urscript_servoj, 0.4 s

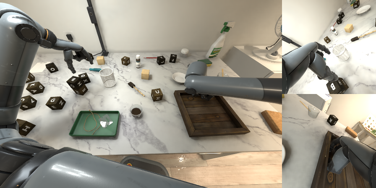R joints 88 67 -96 120 72 -101 159, 542 -244 5, 10 0 -100, 7 -100 1, 7, tips 17 30 107, 25 63 109, 6 44 75, -13 40 67. L joints 6 66 31 126 80 -97 11, 463 393 175, 0 1 -100, -96 29 1, 54, tips 17 1 123, 28 -94 125, 6 -44 75, -13 -40 67. Torso joints 439. Base. Head 13 50. Camera 125 17 440, 63 14 -76, 22 -98 0
servoj([1.5393, 1.1657, -1.6697, 2.0883, 1.2574, -1.7610, 2.7710]) # right
rq_move(237) # right
set_thumb([0.017, 0.030, 0.107]) # right
set_index([0.025, 0.063, 0.109]) # right
set_middle([0.006, 0.044, 0.075]) # right
set_ring([-0.013, 0.040, 0.067]) # right
servoj([0.0980, 1.1500, 0.5364, 2.2060, 1.4032, -1.6952, 0.1937]) # left
rq_move(112) # left
set_thumb([0.017, 0.001, 0.123]) # left
set_index([0.028, -0.094, 0.125]) # left
set_middle([0.006, -0.044, 0.075]) # left
set_ring([-0.013, -0.040, 0.067]) # left
set_torso([0.439])
set_base([0.000, 0.000, 0.0000])
set_head([0.2193, 0.8664])

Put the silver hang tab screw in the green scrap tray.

servoj([1.5381, 1.1621, -1.6711, 2.0836, 1.2576, -1.7605, 2.7706]) # right
rq_move(254) # right
set_thumb([0.017, 0.035, 0.108]) # right
set_index([0.024, 0.054, 0.109]) # right
set_middle([0.006, 0.043, 0.075]) # right
servoj([0.1001, 1.1517, 0.5335, 2.2051, 1.4030, -1.6945, 0.1949]) # left
rq_move(113) # left
set_index([0.028, -0.093, 0.125]) # left
set_middle([0.006, -0.044, 0.074]) # left
set_ring([-0.013, -0.040, 0.066]) # left
set_base([0.000, 0.000, 0.0003])
